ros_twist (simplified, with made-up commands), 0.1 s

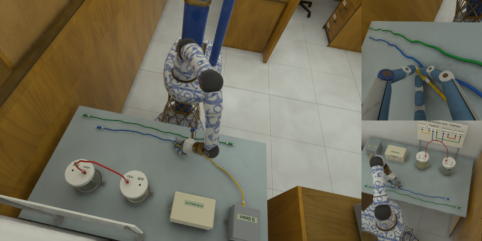R 444 42 16, -30 -66 -68, 7 70 -71, 14, tips 0 -23 146, 8 -1 144, -14 0 147. Base. Camera 951 82 1102, -52 -4 -85, -19 98 7

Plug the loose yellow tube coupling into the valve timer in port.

twist: {linear: {x: 0.000, y: 0.000, z: 0.000}, angular: {x: 0.00, y: 0.00, z: 0.00}}
gripper: {position: 0.011}
thumb: {thumb_x: 0.000, thumb_y: 0.000, thumb_z: 0.000}
index: {index_x: 0.000, index_y: 0.000, index_z: 0.000}
middle: {middle_x: 0.000, middle_y: 0.000, middle_z: 0.000}
cmd_vel: {linear: {x: 0.000, y: 0.000}, angular: {z: 0.00}}
